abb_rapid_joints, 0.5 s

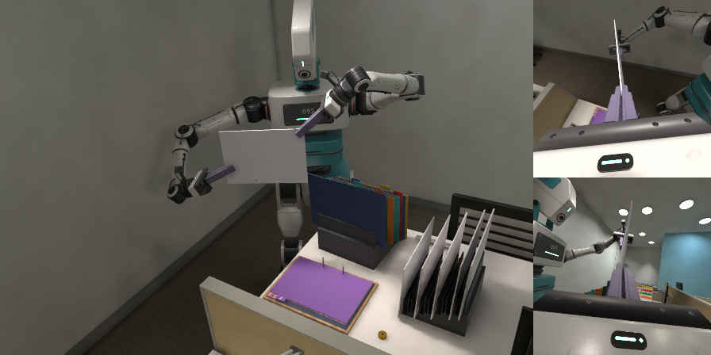R joints 67 68 -90 74 25 91 65, 467 -274 1136, 5 90 43, 100 -6 1, 3. L joints 120 29 -91 74 -35 74 -44, 482 -15 1269, -4 -74 -67, -100 6 0, 3. Torso joints 369. Base. Camera 1846 84 1891, -86 -14 -50, -11 99 -11
T_ROB_R: MoveAbsJ [67.1,67.6,-89.8,74.2,24.8,90.8,64.8], vmax, fine, tool0;
T_ROB_R: g_MoveTo 3.1;
T_ROB_L: MoveAbsJ [120.2,29.0,-91.5,74.0,-34.6,74.1,-43.6], vmax, fine, tool0;
T_ROB_L: g_MoveTo 2.9;
Set_torso [369.4];
Set_base [0.0,0.0,0.0];

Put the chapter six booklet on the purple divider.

T_ROB_R: MoveAbsJ [67.2,67.8,-89.8,74.4,24.8,90.6,64.8], vmax, fine, tool0;
T_ROB_R: g_MoveTo 0.0;
T_ROB_L: MoveAbsJ [120.3,28.9,-91.4,73.8,-34.5,74.3,-43.6], vmax, fine, tool0;
T_ROB_L: g_MoveTo 19.9;
Set_base [0.1,-0.1,0.0];
